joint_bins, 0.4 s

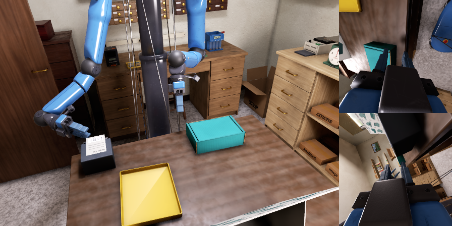R joints 50 17 53 73 -107 -13, 453 -348 950, 46 87 -15, -26 -3 -97, 30. L joints -31 -13 124 -10 -89 -66, 400 73 982, 41 -4 -91, -91 8 -41, 40. Torso joints 804. Base. Camera 1287 -73 1536, -84 9 -54, 14 99 -5

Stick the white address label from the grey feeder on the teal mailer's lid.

115 119 139 133 140 132 0 129 128 128 128 128 127 109 128 128 128 128
